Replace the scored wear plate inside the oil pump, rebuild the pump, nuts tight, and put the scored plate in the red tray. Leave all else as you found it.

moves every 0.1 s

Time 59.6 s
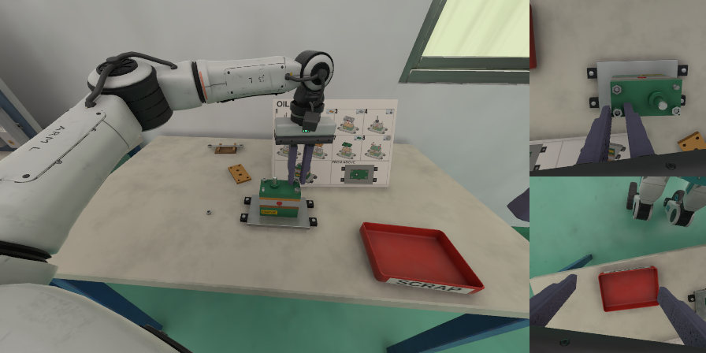C538 R594541278500600500408500540128e617494209 L523579344500600500400500507021e451518322 E524538

L500500501500557500500
L500500500501553500479
L500500500501532500500
L500500499500511501500
L500500500
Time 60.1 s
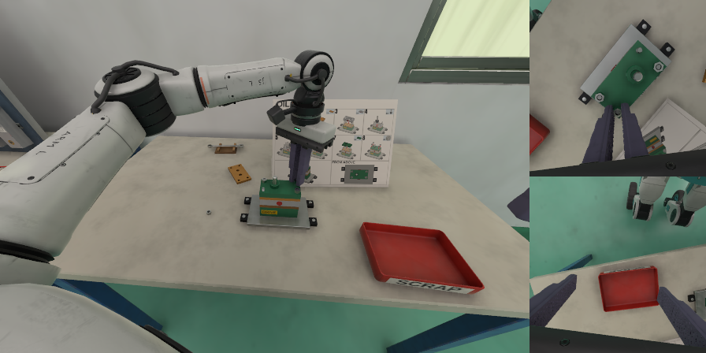C538 R594541278500600500408500540128e617494209 L523579345500600500430500572012e452520323 E524538

hold
hold
L499500500500495500500
L499500500500475500500e498493498
L499500500500454500500
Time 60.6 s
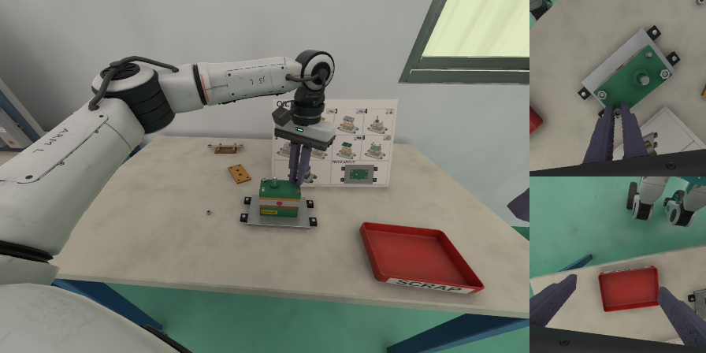C538 R594541278500600500408500540128e617494209 L523579345500600500414500551012e451519322 E524538

L500500500500445500500
L500500500500443500500
L499500500500443500500
L499500500500444500500
L499500500500444500500
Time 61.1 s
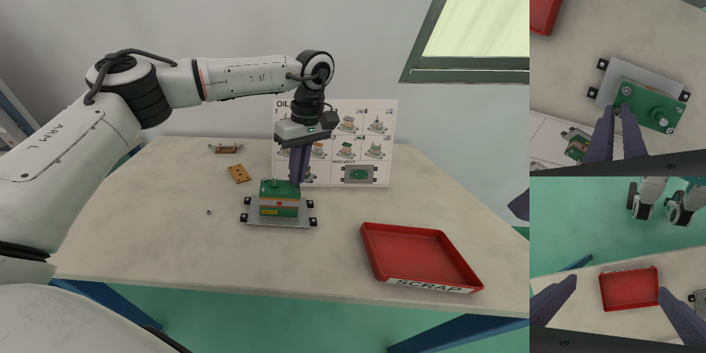C538 R594541278500600500408500540128e617494209 L523579345500600500415500448012e451516322 E524538

L500500500500443500500e500492497
L500500500500443500500
L500500500500444500500
L499500500500444500500
L499500500500443500500e500491497
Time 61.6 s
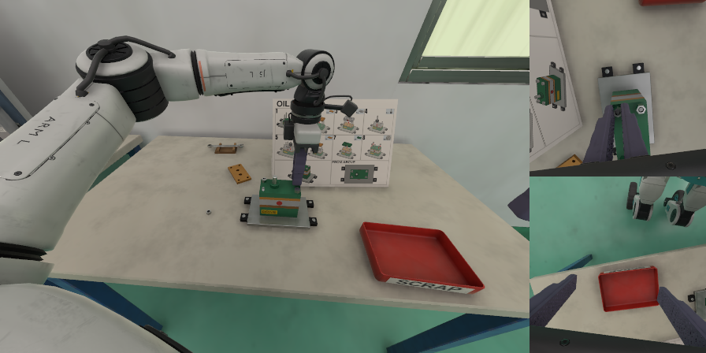C538 R594541278500600500408500540128e617494209 L523579345500600500507500400012e452513320 E524538

L500500500500443500500
L500500500500443500500
L500500500500444500500
L500500500500444500500
L500500500500443500500e502490495
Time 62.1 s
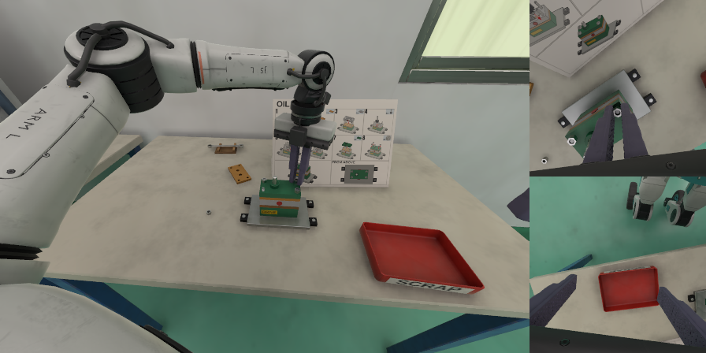C538 R594541278500600500408500540128e617494209 L523579345500600500592500460012e452509319 E524538

L500500500500443500500
L500500500500444500500
L500500500500444500500
L500500500500443500500
L500500500500443500500e503488493
